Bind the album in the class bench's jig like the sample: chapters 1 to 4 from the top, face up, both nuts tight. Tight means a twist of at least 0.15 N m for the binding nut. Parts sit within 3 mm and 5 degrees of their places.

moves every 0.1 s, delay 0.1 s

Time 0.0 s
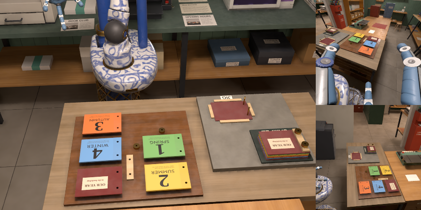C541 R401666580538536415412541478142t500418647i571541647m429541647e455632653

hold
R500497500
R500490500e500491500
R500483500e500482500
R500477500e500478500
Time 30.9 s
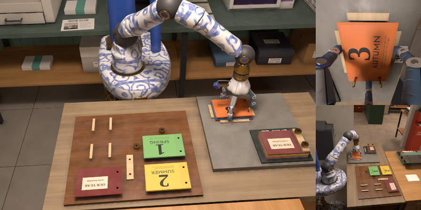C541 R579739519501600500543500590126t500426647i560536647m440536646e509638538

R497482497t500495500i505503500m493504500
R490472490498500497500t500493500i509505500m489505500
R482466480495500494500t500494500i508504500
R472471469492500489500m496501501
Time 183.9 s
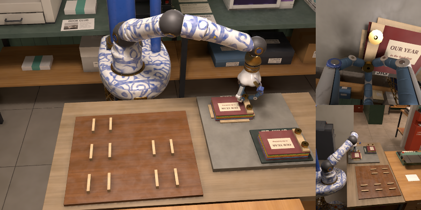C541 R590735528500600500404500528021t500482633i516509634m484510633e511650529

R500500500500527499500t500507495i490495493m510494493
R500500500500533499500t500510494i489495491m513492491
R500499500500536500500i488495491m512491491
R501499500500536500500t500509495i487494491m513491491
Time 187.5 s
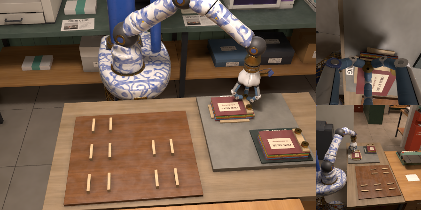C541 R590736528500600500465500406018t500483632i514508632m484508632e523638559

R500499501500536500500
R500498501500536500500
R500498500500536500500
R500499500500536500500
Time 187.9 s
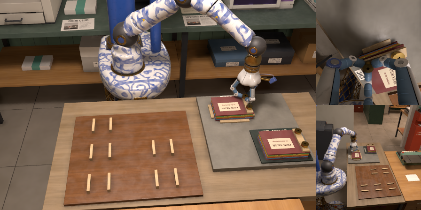C541 R590736528500600500426500433018t500483632i514508632m484508632e525638562

R500499501500535499500
R500498501500528499500
R500498500500513500500
R500498500
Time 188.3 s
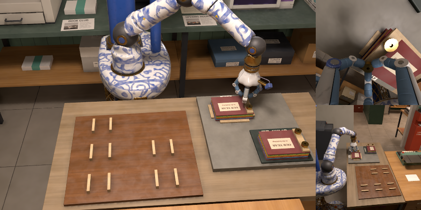C541 R590736528501600500403501478018t500483632i514508632m484508632e526638565

R500498500499500500500
hold
hold
R500498500500498500500t500505497i492496495m509494494
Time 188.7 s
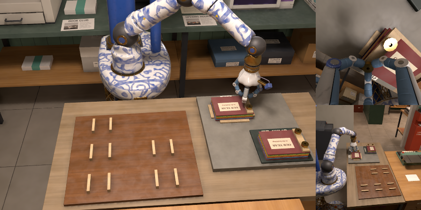C541 R590736528500600500402500480018t500483632i514508632m484508632e526638566

R500498501500495500500t500499500i499500500m501500500
R500498501500484500500i501500500m499500500
R500498500500471500500t500499499i501500499m499501499
R499499500500459501500t500498499i501500498m499501499
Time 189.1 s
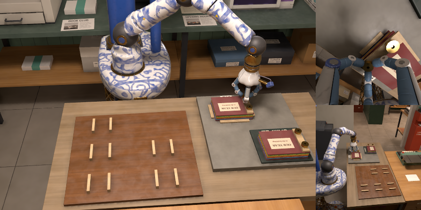C541 R590735528500600500407500463022t500481632i516509633m482509633e526638565

R499499500500451501500t500497500i502500499m499501500
R499500500500447500500t500494501i506503500m496503500
R499500500500446500500t500496500
R500500500500447501500t500498500i503502500m498502500
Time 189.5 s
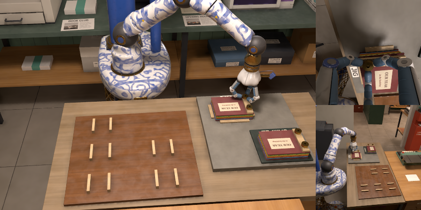C541 R590735528500600500449500414028t500477632i518510632m481510632e523637561

R500500500500447501500i501501500
R500500499500446500500
R500500500500446500500
R500500500500447501500
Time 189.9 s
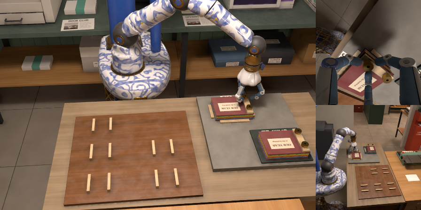C541 R590735528500600500537500407033t500475632i521512632m479512632e521637555

R500500500500446501500
R500500500500447500500
R499500500500446501500
R499500500500446501500
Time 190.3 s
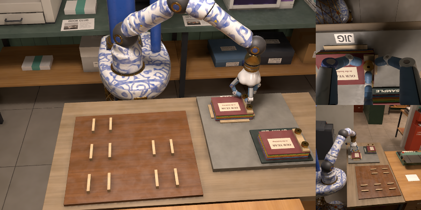C541 R590735528500600499593499464033t500475632i521512632m479512632e519638550

R500500500501447501500
R500499500500446501500
R500499500500446500500
R500500500500447500500
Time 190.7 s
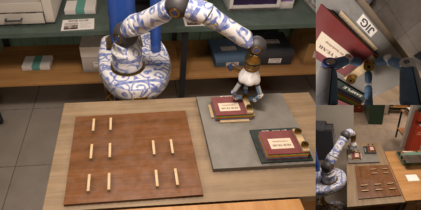C541 R590735528500600500594500534033t500475632i521512632m479512632e517639545

R500500500500447501500
R500500500500446501500
R500500500500446501500
R499500500500446500500
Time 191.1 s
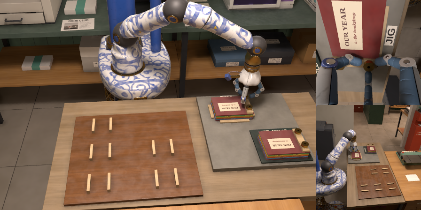C541 R590735528500600500531500595033t500475632i521512632m479512632e515642540

R499500501500446500500e494508485
R500500501500446501500
R500500500500450501500
R500500500500469500500
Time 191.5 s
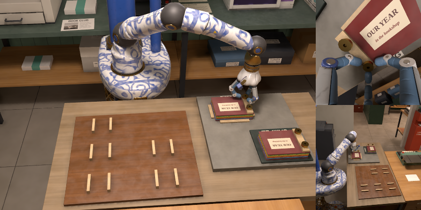C541 R590735528500600500452500588033t500475632i521512632m479512632e513645534

hold
hold
hold
R500500500t500505500i496498500m504498500
R500501499500501500500
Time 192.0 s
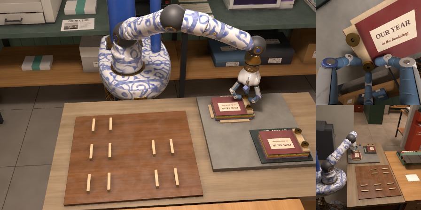C541 R590735528500600500437500577033t500475632i521512632m479512632e512646532

R500501499500503500500i496498500m504498500
R500500500500505500500t500503500i496498500m504497500
R500500500500508500500i496498500m499500500
R500500500500512500500t500503500i496497500m499500500
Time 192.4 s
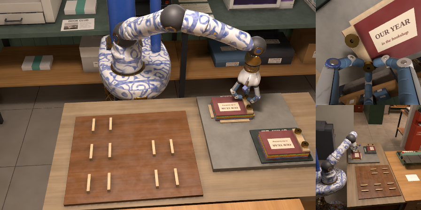C541 R590735528500600500440500580024t500481632i517510633m483510633e512646532

R500500500500522500500t500500499i497498498m504498498
R500500500500531500500t500504497i492496494m510494494
R500500500500534499500t500507495i488495491m514491491
R500499500500535499500i487495492m513491491
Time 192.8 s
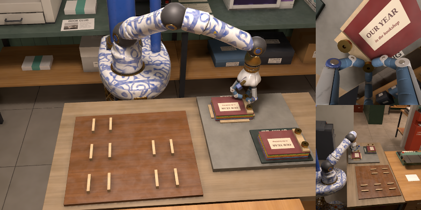C541 R590736528500600500462500592022t500482632i516508633m483511633e513645534

R500499500500535500500t500508495i486495491m514491490
R501499499500535500500t500509495i484495490m515490489
R500498499500535499500t500509494i483495489m516490488
R500498500500535499500
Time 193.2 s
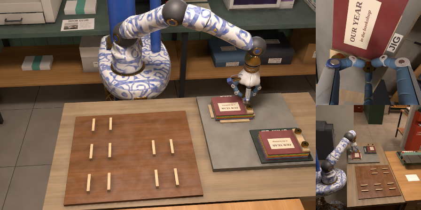C541 R590736528500600500520500598019t500483631i516507631m485510632e514643538

R501499500500535500500
R501499500500535500500
R500499499500535500500
R500499499500535500500
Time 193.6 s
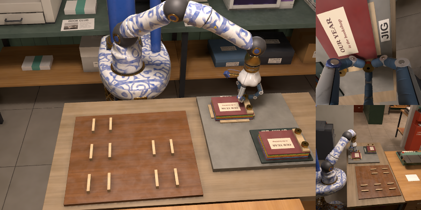C541 R590736528500600500568500574018t500483631i515508631m485509632e516641541

R500498500500534500500
R500498500500534499500
R500499500500535499500
R499499500500535500500t500506497i489497494m510492493
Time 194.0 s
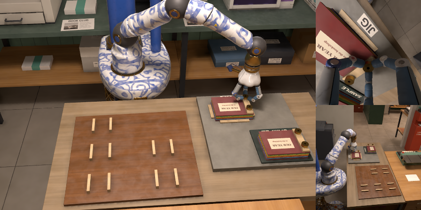C541 R590736528500600500596500530018t500483631i515508631m485509632e517640545

R499499500500535500500
R500498500500535500500
R500498500500535500500
R499499500500535499500
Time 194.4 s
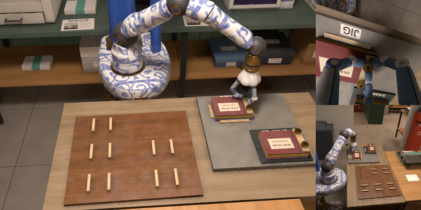C541 R590736528500600500597500477019t500482632i515508632m485509632e518639548

R499499500500535499500
R499499500500535500500
R500499500500535500500
R500499500500533500500t500508495i487496492m510490491
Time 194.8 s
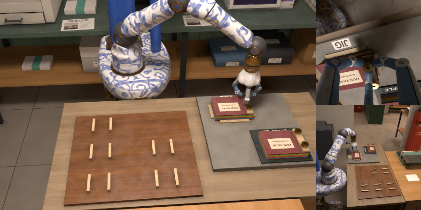C541 R590736528500600500572500430019t500482632i515508632m486510632e520638552

R499500500500495500500t500509494i485495490m512488489
Ri485496490m511488490
R499499500
Ri486494491
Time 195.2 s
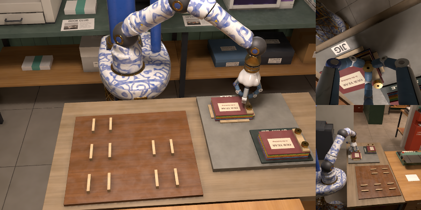C541 R590736528500600500565500424018t500482631i514509631m485508632e520638552

hold
R500499500500501500500t500510494i485493490m514490489
R500499500500507500500
R499499500500514500500t500510493i486493490
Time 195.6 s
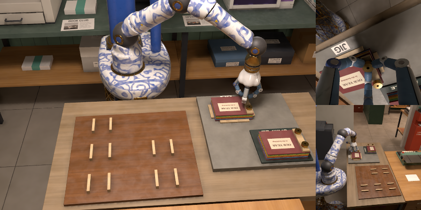C541 R590736528500600500564500423018t500482631i514509631m485508632e520638552

R499499500500518500500
R500499500500518499500
R500499500500518499500
R499499500500518500500i484496490m512487489
